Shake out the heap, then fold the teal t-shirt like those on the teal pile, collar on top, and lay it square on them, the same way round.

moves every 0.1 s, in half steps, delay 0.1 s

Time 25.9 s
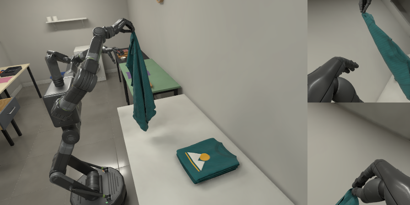C530 R462543557570547553537412529000t515537625i521550625m508549626r489542619l472549609e410585457 L416608629559574469434567534096t515512623i521394624m504394625r487393622l472396602e302619663

hold
hold
L497496495
L498494494
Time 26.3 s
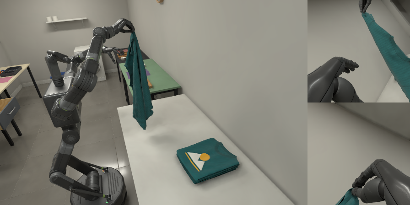C530 R462543557570547553537412529000t515537625i521550625m508549626r489542619l472549609e410585457 L416608629559574469434567534096t515512623i521394624m504394625r487393622l472396602e302619663

hold
hold
hold
hold
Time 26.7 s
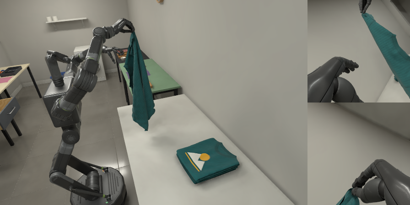C530 R462543557570547553537412529000t515537625i521550625m508549626r489542619l472549609e410585457 L415608629559574469434567534096t515512623i521394624m504394625r487393622l472396602e302619663

hold
hold
hold
hold
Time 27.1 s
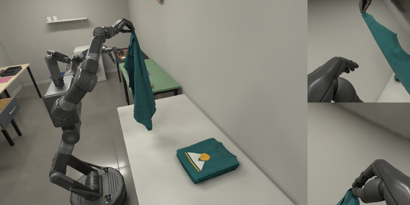C530 R462543557570547553537412529000t515537625i521550625m508549626r489542619l472549609e410585457 L415608629559574469434567534096t515512623i521394624m504394625r487393622l472396602e302619663

hold
hold
hold
hold
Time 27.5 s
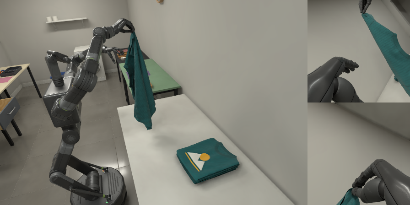C530 R462543557570547553537412529000t515537625i521550625m508549626r489542619l472549609e410585457 L415608629559574469434567534096t515512623i521394624m504394625r487393622l472396602e302619663

hold
hold
hold
hold
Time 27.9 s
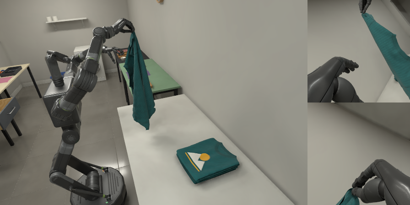C530 R462543557570547553537412529000t515537625i521550625m508549626r489542619l472549609e410585457 L415608629559574469434567534096t515512623i521394624m504394625r487393622l472396602e302619663

hold
hold
hold
hold
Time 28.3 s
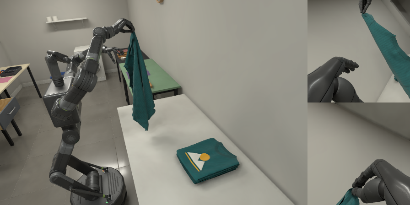C530 R462543557570547553537412529000t515537625i521550625m508549626r489542619l472549609e410585457 L415608629559574469434567534096t515512623i521394624m504394625r487393622l472396602e302619663

hold
hold
hold
hold
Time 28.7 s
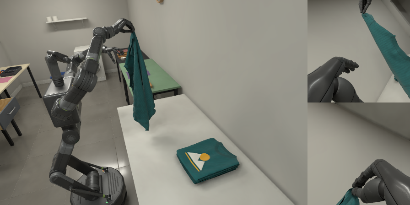C530 R462543557570547553537412529000t515537625i521550625m508549626r489542619l472549609e410585457 L415608629559574469434567534096t515512623i521394624m504394625r487393622l472396602e302619663

hold
hold
hold
hold
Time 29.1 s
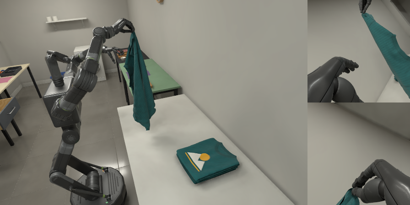C530 R462543557570547553537412529000t515537625i521550625m508549626r489542619l472549609e410585457 L415608629559574469434567534096t515512623i521394624m504394625r487393622l472396602e302619663

hold
hold
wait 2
R501496497500504500500
R503496498500508500500
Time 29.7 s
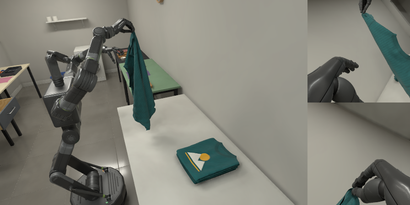C530 R462543557570547553537412529000t515537625i521550625m508549626r489542619l472549609e410585457 L415608629559574469434567534096t515512623i521394624m504394625r487393622l472396602e302619663

R503498498500514500500
R506498498500520500500
R508498497500522500500
R508498497500522500500
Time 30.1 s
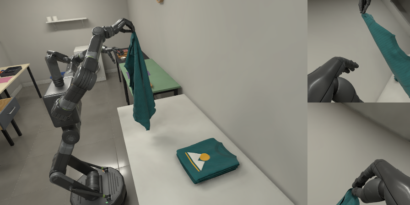C530 R463543557575547547540412525000t515537625i521550625m508549626r489542619l472549609e409583460 L415608629559574469434567534096t515512623i521394624m504394625r487393622l472396602e302619663

R508498495502522499500
R508498497502522499500 L500498496
R508498497500522500500
R508498497500522500500
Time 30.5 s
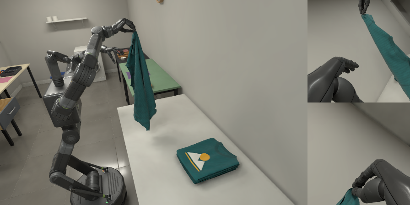C530 R465543556581547536543412518000t516537625i521550625m508548626r489542619l472549609e407580464 L415608629559574469434567534096t515512623i521394624m504394625r487393622l472396602e302619663

R508498497500522500500
R508498497500522500500
R509498499499522498500
R509498496499522498500
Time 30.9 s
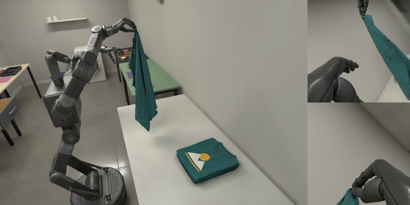C530 R467543556585547523546412512000t516537625i521550625m508548625r489542619l472549609e405577470 L415608629559574469434567534096t515512623i521394624m504394625r487393622l472396602e302619663

R508498497500520500500
R508498497500520500500
R508498497500522500500
R509498499500522500500
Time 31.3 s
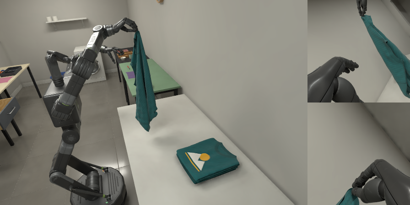C530 R469543556588547510547412506000t516537625i521550625m508548625r489542619l472549609e404575477 L415608629559574469434567534096t515512623i521394624m504394625r487393622l472396602e302619663

R509498499500522500500
R509498499500522500500
R509498496500522500500
R509498496500522500500
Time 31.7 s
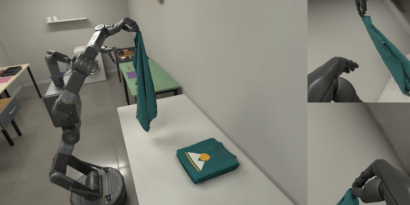C530 R471543556588547497547412499000t516537625i521550625m508548625r489542619l472549609e402574485 L415608629559574469434567534096t515512623i521394624m504394625r487393622l472396602e302619663

R509498496499522498500
R509498499499522498500
R509498499500522500500
R509498499500520500500e497514554
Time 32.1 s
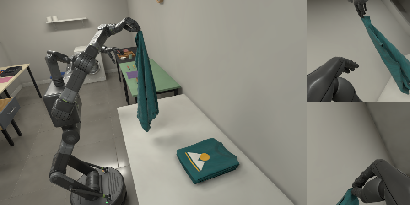C530 R473543555587547483546412492000t516537625i521550625m508548625r489542619l472549609e400574494 L415608629559574469434567534096t515512623i521394624m504394625r487393622l472396602e302619663

R509498499500522500500e499522558
R511500498502520499500
R508498497502518499500
R507498496499512498500
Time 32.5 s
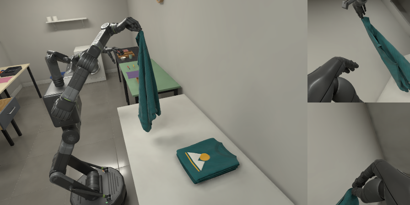C530 R475543555583547471545412485000t516537625i521550626m508548625r489542619l472549609e399578505 L415608629559574469434567534096t515512623i521394624m504394625r487393622l472396602e302619663

R501498494499508498500
R498498494
R497498495500500500500
hold
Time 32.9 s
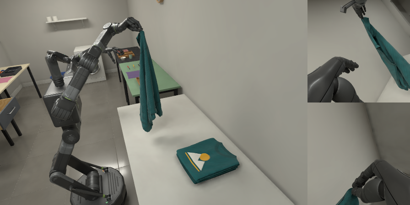C530 R476543555581547466543412482000t516537625i521550626m508548625r489542619l472549609e399579510 L415608629559574469434567534096t515512623i521394624m504394625r487393622l472396602e302619663

hold
hold
hold
hold
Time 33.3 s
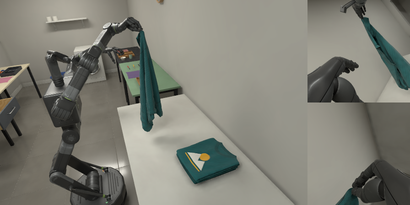C530 R475543555581547466543412482000t516537625i521550626m508548625r489542619l472549609e399579510 L415608629559574469434567534096t515512623i521394624m504394625r487393622l472396602e302619663

hold
hold
hold
hold
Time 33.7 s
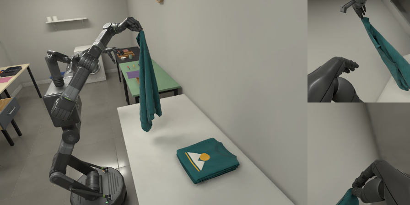C530 R475543555582547466543412482000t516537625i521550626m508548625r489542619l472549609e399579510 L415608629559574469434567534096t515512623i521394624m504394625r487393622l472396602e302619663

hold
hold
hold
hold
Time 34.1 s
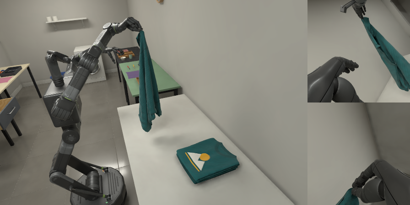C530 R475543555582547466543412482000t516537625i521550626m508548625r489542619l472549609e399579510 L415608629559574469434567534096t515512623i521394624m504394625r487393622l472396602e302619663

hold
hold
hold
hold
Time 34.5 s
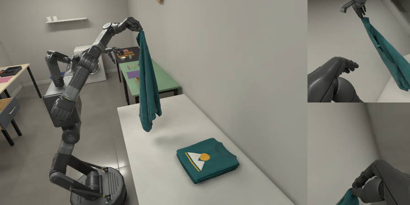C530 R475543555582547466543412482000t516537625i521550626m508548625r489542619l472549609e399579510 L415608629559574469434567534096t515512623i521394624m504394625r487393622l472396602e302619663

hold
hold
hold
hold
